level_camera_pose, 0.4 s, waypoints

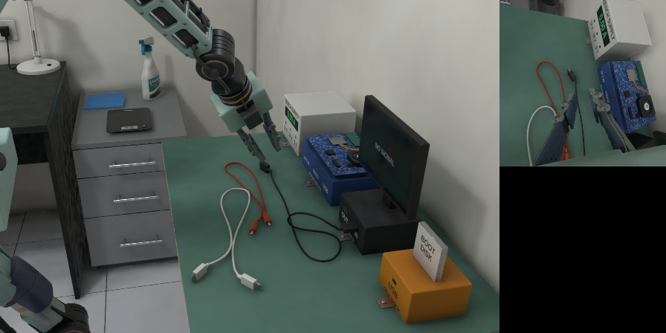R 38 490 999, 34 83 45, 84 -48 25, 27. Base. Camera 587, 0 47 88, 100 -1 0
R510622500534583545584452525027 B500500500

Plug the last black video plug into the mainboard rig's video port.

R504628510525577559570443544027
